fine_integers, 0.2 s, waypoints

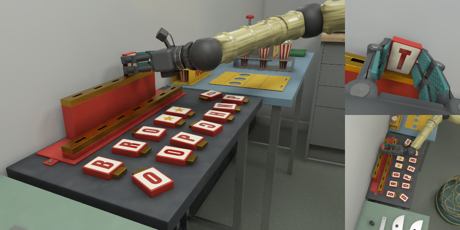R 907 147 145, 97 18 -16, 18 -98 0, 49. Camera 254 782 320, 59 -73 -35, -78 -62 -2
90665,14674,14548,-23012,-2159,-19527,4897

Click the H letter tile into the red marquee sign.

90636,14743,14818,-23085,-2222,-19441,6116
